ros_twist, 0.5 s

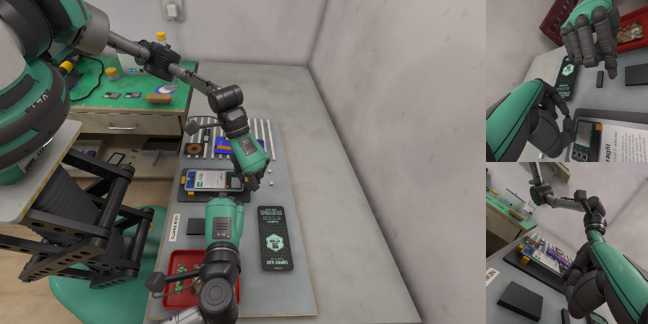R 434 -72 69, -1 64 -77, 1 77 64, 0, tips 21 43 80, 18 44 123, 6 44 74, -10 40 66, -22 39 60. L 502 4 58, 4 -5 -100, -58 81 -6, 0, tips 17 -35 106, 19 -55 108, 6 -44 67, -10 -41 59, -22 -41 53. Base. Camera 457 -335 538, 6 65 -75, 100 -2 6

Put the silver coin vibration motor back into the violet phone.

right_twist: {linear: {x: 0.000, y: 0.000, z: 0.000}, angular: {x: 0.00, y: 0.00, z: 0.00}}
right_gripper: {position: 0.000}
right_thumb: {thumb_x: 0.000, thumb_y: 0.000, thumb_z: 0.000}
right_index: {index_x: 0.000, index_y: 0.000, index_z: 0.000}
right_middle: {middle_x: 0.000, middle_y: 0.000, middle_z: 0.000}
right_ring: {ring_x: 0.000, ring_y: 0.000, ring_z: 0.000}
right_little: {little_x: 0.000, little_y: 0.000, little_z: 0.000}
left_twist: {linear: {x: -0.218, y: 0.005, z: 0.001}, angular: {x: 0.00, y: 0.00, z: 0.00}}
left_gripper: {position: 0.000}
left_thumb: {thumb_x: 0.000, thumb_y: 0.000, thumb_z: 0.000}
left_index: {index_x: 0.000, index_y: 0.000, index_z: 0.000}
left_middle: {middle_x: 0.000, middle_y: 0.000, middle_z: 0.000}
left_ring: {ring_x: 0.000, ring_y: 0.000, ring_z: 0.000}
left_little: {little_x: 0.000, little_y: 0.000, little_z: 0.000}
cmd_vel: {linear: {x: 0.000, y: 0.000}, angular: {z: 0.000}}
